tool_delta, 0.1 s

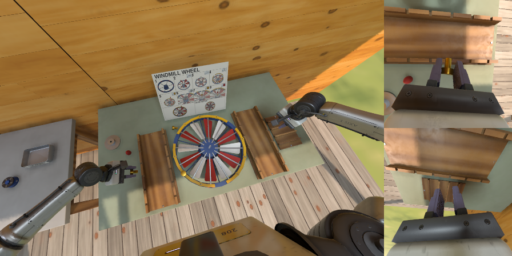R 441 608 264, -1 100 0, -56 0 83, 22. L -289 668 35, 57 82 8, 13 0 -99, 27. Base. Head -15 69. Camera 801, 0 93 36, 100 0 0

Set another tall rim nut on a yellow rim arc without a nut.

R500500500 L562482500476481542473 B500500500
